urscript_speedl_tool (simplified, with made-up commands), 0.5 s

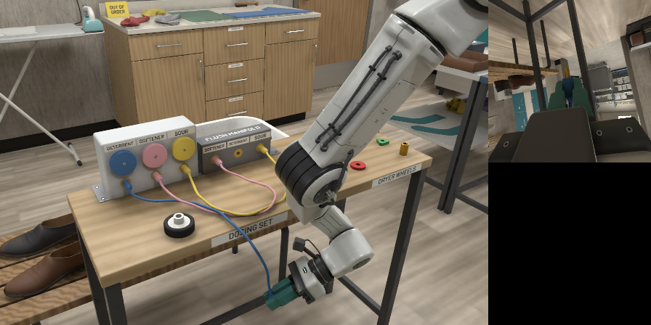R 70 734 694, -82 55 -14, 15 -3 -99, 14. Camera 1342, 0 47 88, 100 -1 0

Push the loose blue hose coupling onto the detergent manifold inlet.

speedl(in_tool([-0.075, 0.026, -0.204, -0.22, 0.60, -0.28]), a=5)
rq_move(255)
